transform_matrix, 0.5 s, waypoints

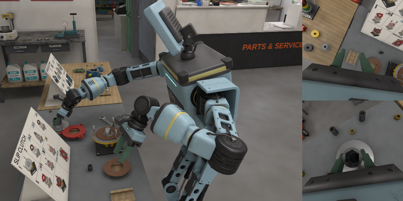R 727 -323 35, 57 -15 -81, -25 -97 0, 49. L 431 356 254, 51 10 -86, 19 -98 0, 45. Base. Camera 514 1128 855, -22 -87 -44, -97 24 2
right matrix: 0.785 -0.247 0.569 0.727 -0.199 -0.969 -0.146 -0.323 0.587 0.002 -0.809 0.035; gripper: 0.049
left matrix: 0.841 0.193 0.506 0.431 0.165 -0.981 0.100 0.356 0.516 -0.001 -0.857 0.254; gripper: 0.045
base: 0.000 0.000 0.000

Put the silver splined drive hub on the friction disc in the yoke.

right matrix: 0.830 0.325 0.454 0.663 0.296 -0.946 0.135 -0.261 0.473 0.023 -0.881 0.140; gripper: 0.039
left matrix: 0.841 0.193 0.506 0.431 0.165 -0.981 0.100 0.356 0.516 -0.001 -0.857 0.253
